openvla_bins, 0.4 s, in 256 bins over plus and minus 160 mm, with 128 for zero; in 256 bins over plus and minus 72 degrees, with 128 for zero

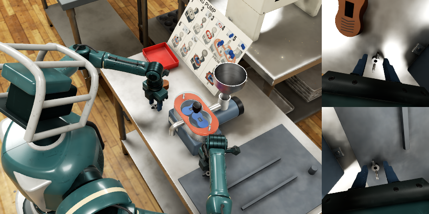R 180 248 1263, 0 61 79, 45 71 -54, 42. L -24 -10 1475, 0 62 78, 67 58 -46, 42. Base. Camera 1172, 0 -62 -79

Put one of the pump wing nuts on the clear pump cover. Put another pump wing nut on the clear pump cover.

128 128 128 128 128 128 79 128 128 128 128 128 128 67 128 128 128
